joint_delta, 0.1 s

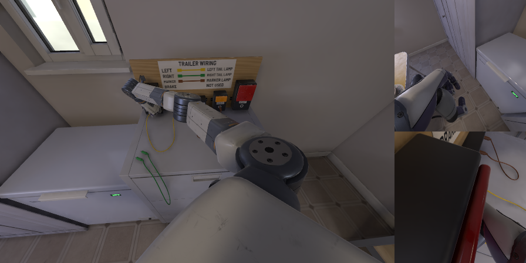R joints 75 27 -68 36 -132 92 -20, 723 -421 41, 52 -6 -85, -72 -56 -40, 0, tips 14 38 105, 18 59 108, 7 45 62, -10 43 56, -22 42 51. L joints 29 84 -21 128 67 -75 86, 471 351 174, 11 -38 -92, -81 -57 14, 10, tips 17 -29 107, 17 -65 108, 7 -44 74, -10 -40 66, -21 -39 60. Torso joints 873. Base. Head -53 46. Camera 95 -61 546, 42 -56 -71, -80 -60 0

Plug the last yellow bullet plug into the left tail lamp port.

R497509501508501491486500t507518489i504480486m500500501r500500500l500500500 L509483499497493482497500t499500500i500500500m500500500r500500500l500500500 B500500500
